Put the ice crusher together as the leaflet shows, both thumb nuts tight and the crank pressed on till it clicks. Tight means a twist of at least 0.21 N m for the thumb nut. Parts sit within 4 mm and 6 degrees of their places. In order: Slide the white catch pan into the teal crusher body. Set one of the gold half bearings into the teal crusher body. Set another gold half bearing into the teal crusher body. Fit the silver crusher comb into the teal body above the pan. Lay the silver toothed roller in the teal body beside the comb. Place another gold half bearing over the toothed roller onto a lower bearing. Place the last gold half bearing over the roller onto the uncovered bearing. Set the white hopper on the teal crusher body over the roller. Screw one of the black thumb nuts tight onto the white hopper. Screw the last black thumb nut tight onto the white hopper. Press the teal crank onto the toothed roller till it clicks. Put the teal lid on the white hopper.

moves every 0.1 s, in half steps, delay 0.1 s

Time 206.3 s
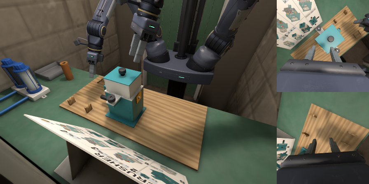C539 R436595401475594477493522597043e479490470 L495550358468594490470500596050e590498383

done
